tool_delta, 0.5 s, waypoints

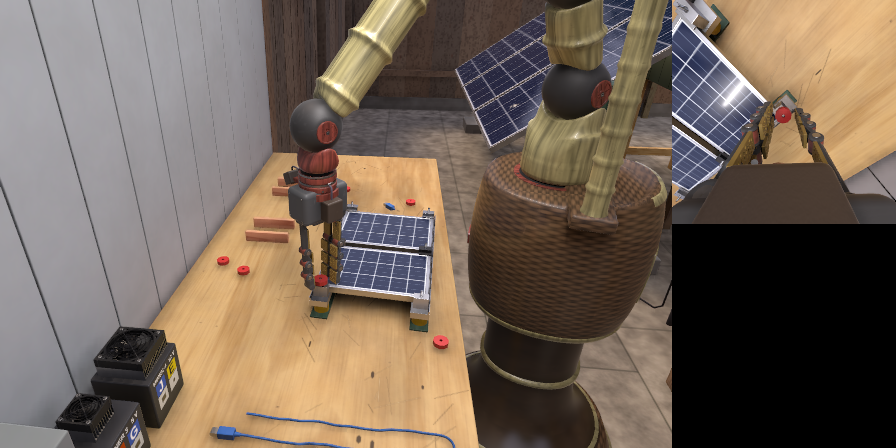R -32 498 733, 0 100 0, -77 0 -64, 35. Base. Camera 584, 0 47 88, 100 1 0

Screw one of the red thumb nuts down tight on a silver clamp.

R500500500500500381479 B500500500
